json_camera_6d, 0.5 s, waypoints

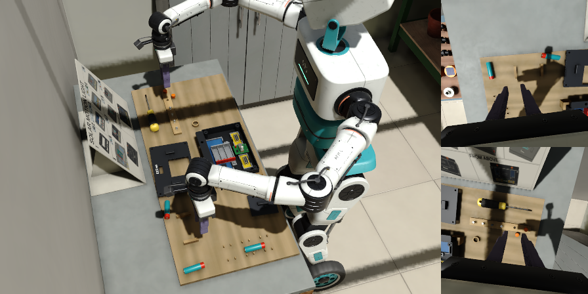R -206 -250 1947, -1 65 76, -28 -73 62, 37. L -57 230 1556, 0 64 77, -34 -72 60, 34. Base. Camera 2312, 0 -65 -76
{"right": {"position": [-0.206, -0.250, 1.947], "rotation": [-0.960, 0.206, -0.188, -0.279, -0.732, 0.622], "gripper": 0.037}, "left": {"position": [-0.057, 0.230, 1.556], "rotation": [-0.940, 0.260, -0.220, -0.341, -0.722, 0.603], "gripper": 0.034}, "base": [0.000, 0.000, 0.000]}

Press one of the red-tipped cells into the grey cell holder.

{"right": {"position": [-0.206, -0.250, 1.947], "rotation": [-0.960, 0.206, -0.188, -0.279, -0.732, 0.622], "gripper": 0.037}, "left": {"position": [-0.079, 0.331, 1.532], "rotation": [-0.935, 0.265, -0.236, -0.355, -0.717, 0.600], "gripper": 0.034}, "base": [0.000, 0.000, 0.000]}
